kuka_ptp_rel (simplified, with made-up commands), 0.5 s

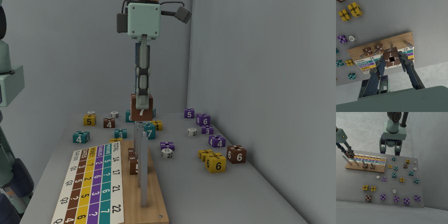R joints 58 33 21 89 -13 61 -28, 421 -366 1051, 0 0 -100, -9 -100 0, 43. Torso joints 416. Base. Camera 308 -993 1197, 25 93 -27, 97 -25 4

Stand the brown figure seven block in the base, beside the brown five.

PTP_REL {A1 0.13, A2 1.44, A3 -0.33, A4 1.82, A5 -0.05, A6 -3.49, A7 -0.04}
GRIP(31.7)
